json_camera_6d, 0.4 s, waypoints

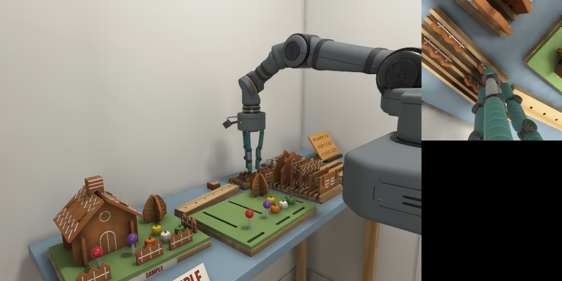R 152 94 1048, 4 98 20, 55 15 -82, 27. Base. Camera 381, -4 -98 -19
{"arm": {"position": [0.152, 0.094, 1.048], "rotation": [0.832, -0.139, 0.537, 0.553, 0.146, -0.820], "gripper": 0.027}, "base": [0.000, 0.000, 0.000]}

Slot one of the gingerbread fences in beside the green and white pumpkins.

{"arm": {"position": [0.154, 0.126, 1.054], "rotation": [0.832, -0.139, 0.537, 0.554, 0.145, -0.820], "gripper": 0.027}, "base": [0.000, 0.000, 0.000]}
